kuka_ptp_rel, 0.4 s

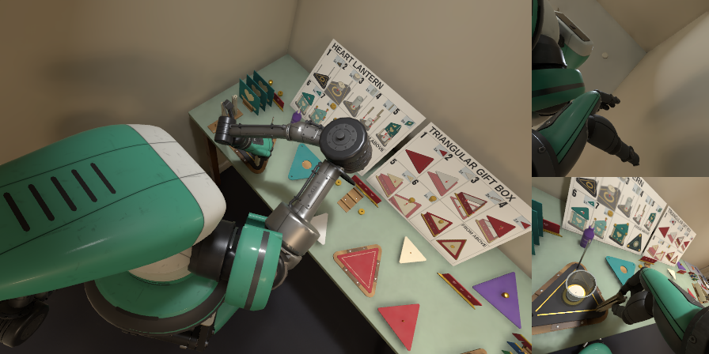R joints 126 26 -125 121 83 -94 155, 421 -141 114, 4 -3 -100, 40 -92 4, 3, tips 15 34 124, 16 59 126, 7 45 63, -10 43 56, -22 42 50. L joints -54 14 1 133 20 86 -73, 223 304 240, 53 65 54, 3 62 -78, 96, tips 15 12 123, 21 -106 124, 4 -106 125, -13 -107 122, -28 -104 102. Torso joints 235. Base. Camera -22 -181 945, 40 0 -92, 23 -97 10

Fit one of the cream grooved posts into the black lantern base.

R: PTP_REL {A1 -0.01, A2 -0.01, A3 -0.01, A4 0.03, A5 -0.02, A6 0.00, A7 0.05}
R: GRIP(16.1)
R: SET_thumb({thumb_x -0.2, thumb_y -9.9, thumb_z 0.3})
R: SET_index({index_x -1.1, index_y 9.3, index_z 0.2})
R: SET_middle({middle_x 0.0, middle_y -1.0, middle_z 4.0})
R: SET_ring({ring_x 0.1, ring_y -2.2, ring_z 4.1})
R: SET_little({little_x -0.7, little_y -0.2, little_z 2.6})
